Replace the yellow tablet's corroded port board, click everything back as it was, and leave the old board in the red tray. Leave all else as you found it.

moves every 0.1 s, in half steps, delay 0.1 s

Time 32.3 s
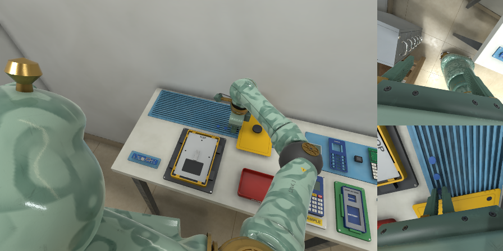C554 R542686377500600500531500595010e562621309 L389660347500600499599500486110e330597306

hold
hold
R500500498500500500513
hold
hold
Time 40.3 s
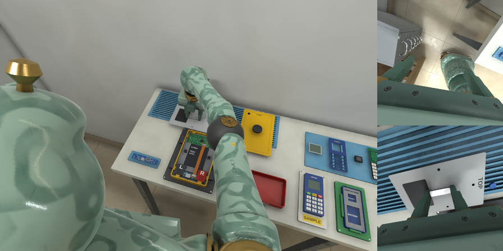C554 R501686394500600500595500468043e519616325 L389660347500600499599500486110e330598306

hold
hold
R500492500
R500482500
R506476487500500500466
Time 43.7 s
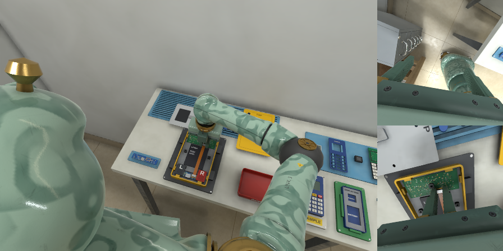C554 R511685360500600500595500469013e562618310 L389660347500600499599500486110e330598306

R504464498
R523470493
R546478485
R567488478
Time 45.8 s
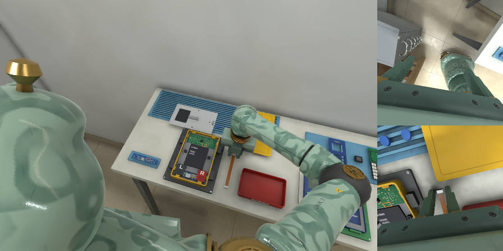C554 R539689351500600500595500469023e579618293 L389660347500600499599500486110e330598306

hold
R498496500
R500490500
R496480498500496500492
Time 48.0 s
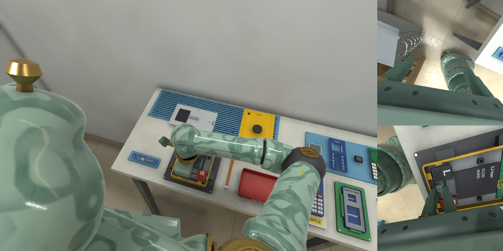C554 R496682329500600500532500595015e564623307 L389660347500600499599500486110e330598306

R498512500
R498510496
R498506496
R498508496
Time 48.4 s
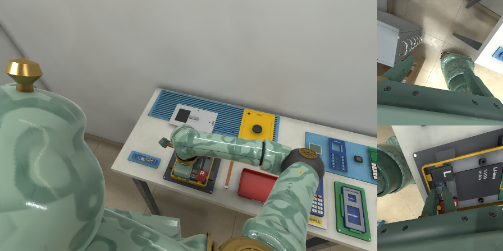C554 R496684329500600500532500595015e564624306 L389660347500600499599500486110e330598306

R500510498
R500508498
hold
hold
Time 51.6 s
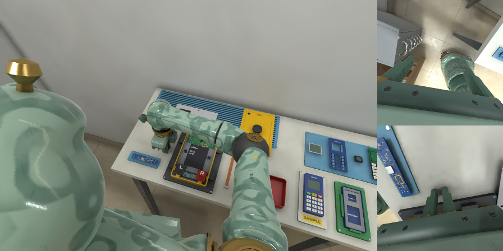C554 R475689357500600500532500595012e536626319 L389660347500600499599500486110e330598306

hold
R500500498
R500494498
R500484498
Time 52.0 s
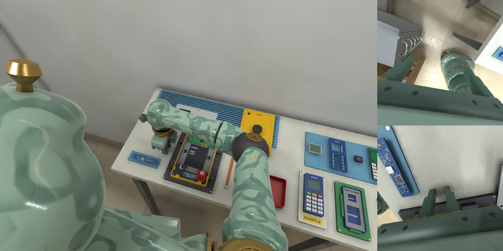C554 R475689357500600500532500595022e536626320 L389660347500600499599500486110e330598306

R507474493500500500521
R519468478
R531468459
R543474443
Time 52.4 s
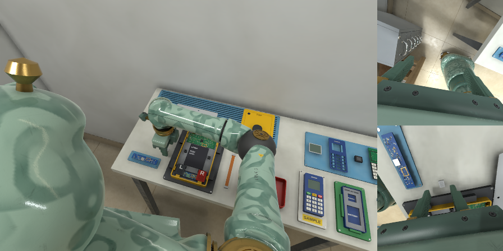C554 R477683354500600500532500595043e539624320 L389660347500600499599500486110e330598306

R552484432
R555492428e569500466
R550502433
R541512446
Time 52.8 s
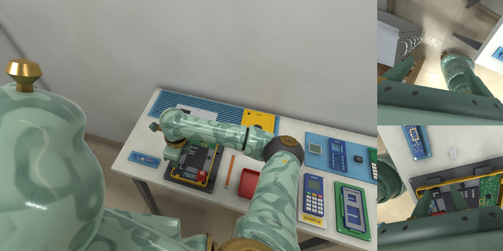C554 R488680340499600501532500595043e554622314 L389660347500600499599500486110e330598306

R527514463
hold
R502500496
hold
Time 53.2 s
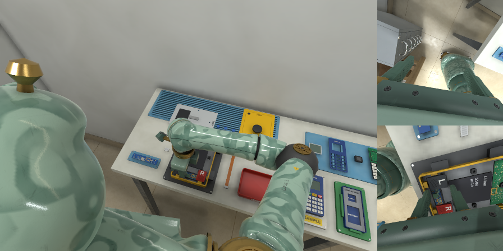C554 R493682334500600500532500595043e561623309 L389660347500600499599500486110e330598306

hold
R500506500
R500512500
R500510496
R499506494
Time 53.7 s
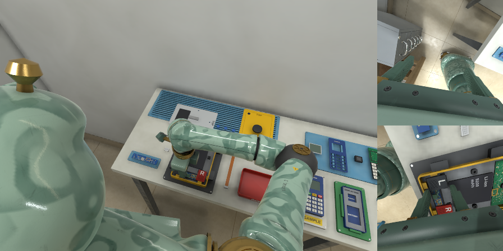C554 R493683334500600500532500595043e560624309 L389660347500600499599500486110e330598306

R498506496
R498508498
R500508498
R500504498
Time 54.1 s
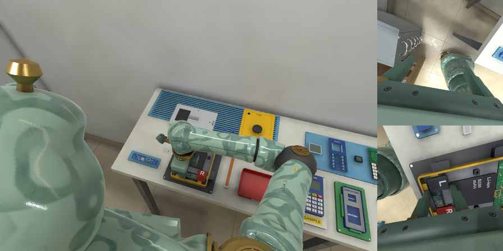C554 R493685334500600500532500595043e560625309 L389660347500600499599500486110e330598306

hold
R500500498500500500493
hold
hold
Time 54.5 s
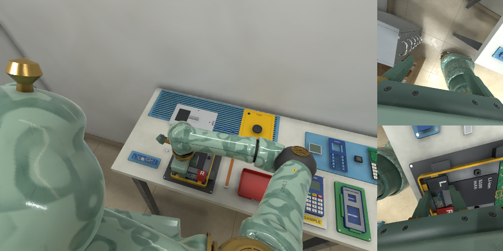C554 R493685334500600500532500595039e560625309 L389660347500600499599500486110e330598306

hold
R500500500500500500495
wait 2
R500494500
R500488500
R500480500
R498476502
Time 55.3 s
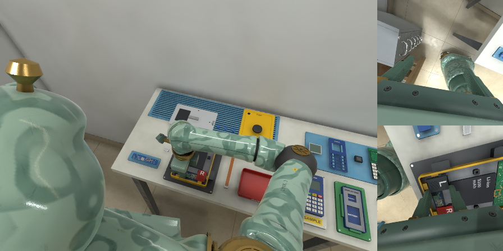C554 R493684334500600500532500595039e560624309 L389660347500600499599500486110e330598306

R484476516
R467480536
R451488555
R440494565
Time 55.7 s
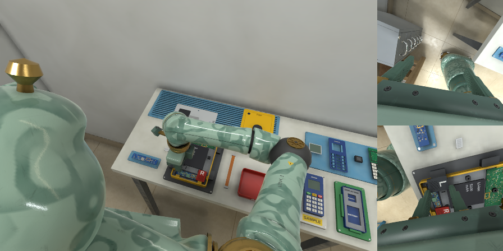C554 R488679339500600500532500595039e557621312 L389660347500600499599500486110e330598306

R435498569
R435502571
R435510571
R438516567
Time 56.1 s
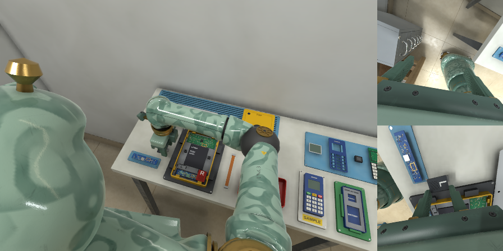C554 R475679354500600499532501595039e541621320 L389660347500600499599500486110e330598306

R451524553
R467532536
R482530520
R493524505
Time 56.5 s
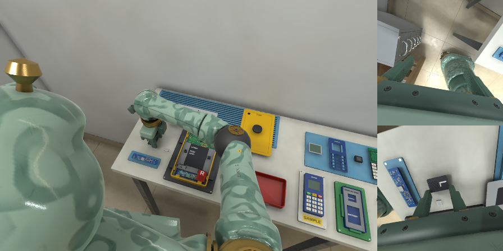C554 R465685364500600499532501595039e525623323 L389660347500600499599500486110e330598306

R500518500
R502510498
R500504500
hold
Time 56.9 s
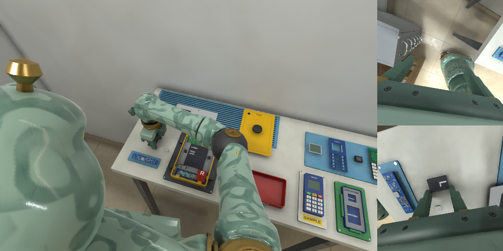C554 R465688365500600500532500595039e523625322 L389660347500600499599500486110e330598306

hold
hold
R500500498500500500510
hold
hold
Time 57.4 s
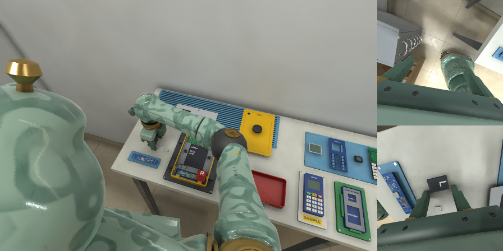C554 R465689365500600500532500595049e523625322 L389660347500600499599500486110e330598306

hold
R500494500
R500486500
R509476491500500500494
R525470479
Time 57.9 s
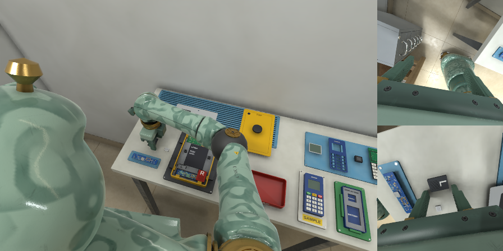C554 R465687365500600500532500595049e523625322 L389660347500600499599500486110e330598306

R545472463
R558478449
R568484440e587498478
R570488438e584500472
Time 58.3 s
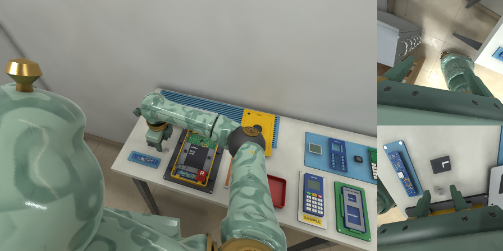C554 R473682358500600500532500595043e536622321 L389660347500600499599500486110e330598306

R572492436
R572496436
R570500436
R570502436
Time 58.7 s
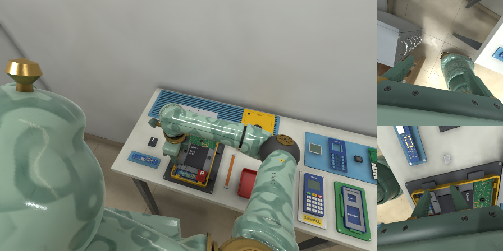C554 R488680344499600501531499595043e554622314 L389660347500600499599500486110e330598306

R565508441
R554514452
R536512468
R516506484
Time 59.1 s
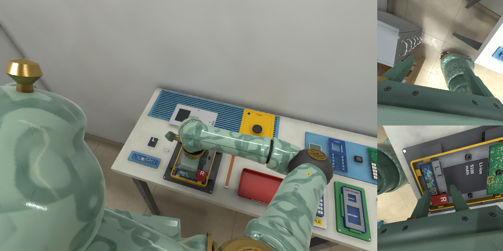C554 R501681333499600501532500595043e568622304 L389660347500600499599500486110e330598306

hold
hold
hold
R502506500
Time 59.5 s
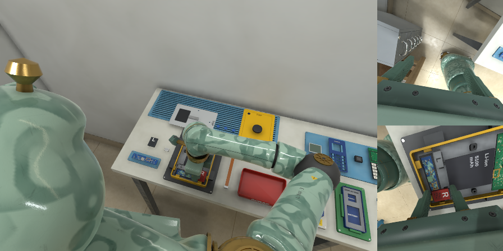C554 R503682331500600500532500595043e570622302 L389660347500600499599500486110e330598306

R500512500
R500510498
R498506496
R498506496
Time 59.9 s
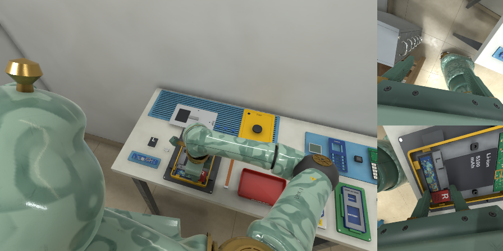C554 R504684331500600500532500595043e569623302 L389660347500600499599500486110e330598306

R498508498
R500506498
hold
hold
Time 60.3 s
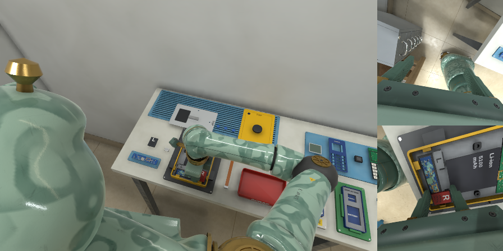C554 R503685330500600500532500595043e569624301 L389660347500600499599500486110e330598306

R500502498500500500493
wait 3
R500500498500500500495
hold
hold
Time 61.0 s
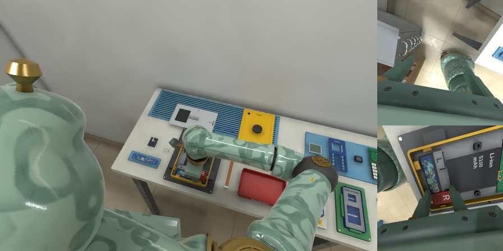C554 R503685330500600500531500595039e569624301 L389660347500600499599500486110e330598306

R500494500
R500488500
R502480500
R500476502
R487478521
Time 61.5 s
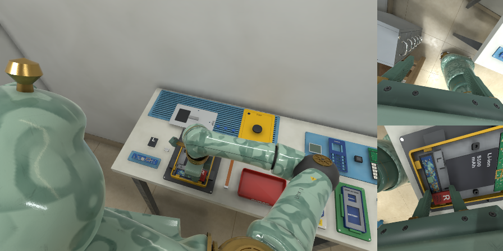C554 R503683330500600500532500595039e570622302 L389660347500600499599500486110e330598306

R471482543
R458488562
R453492575500500500500
R450496579e432506544
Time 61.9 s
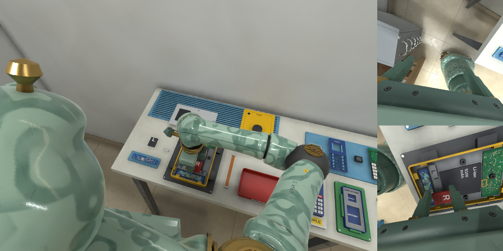C554 R498679338500600500531500595039e563620308 L389660347500600499599500486110e330598306

R448498580e427508540
R446502580e423508535
R448506580
R448512580
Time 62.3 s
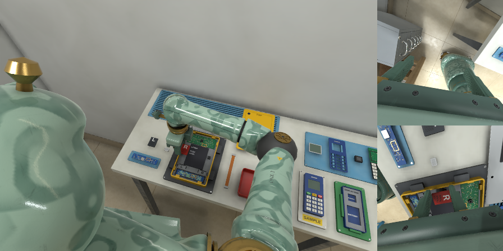C554 R487679356500600499531501595039e548621317 L389660347500600499599500486110e330597306

R451516577
R458522564
R471528545
R485528524
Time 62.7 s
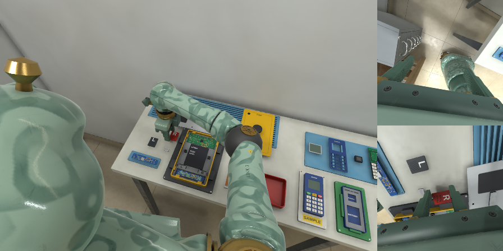C554 R477683371500600499532501595039e529622322 L389660347500600499599500486110e330597306

R497524508
R500518500
R502510500
R500504500
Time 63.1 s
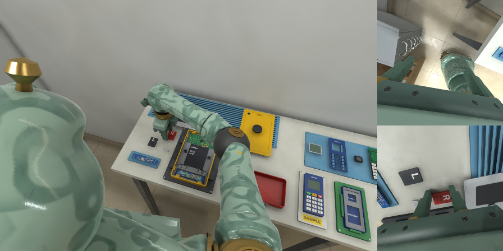C554 R475688375500600500532500595039e524625322 L389660347500600499599500486110e330597306

hold
hold
hold
R500500498500500500510
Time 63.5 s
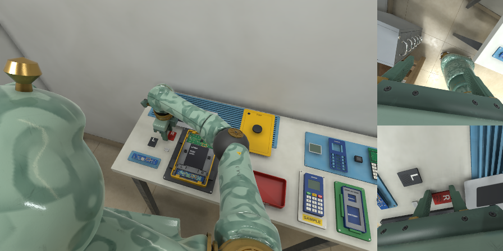C554 R475688375500600500532500595039e524625322 L389660347500600499599500486110e330597306

hold
hold
hold
R500494500
R500484500
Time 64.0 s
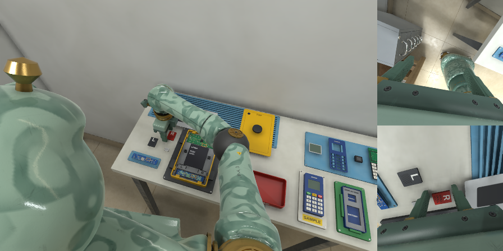C554 R475688375500600500532500595049e524625322 L389660347500600499599500486110e330597306

R508476487500500500465
R518470464
R529470439
R538476416
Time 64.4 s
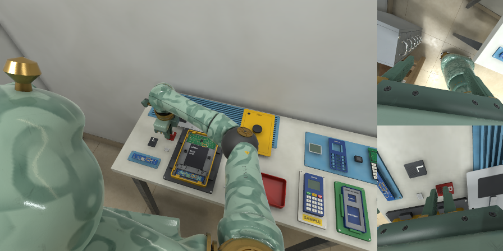C554 R477683370500600500532500595014e529623322 L389660347500600499599500486110e330597306

R544484400
R546490397
R546494397
R546500397
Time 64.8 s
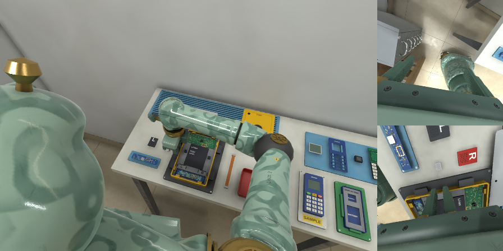C554 R487680349500600501532499595014e548622316 L389660347500600499599500486110e330597306

R544506404
R536512420
R524512447
R511508475
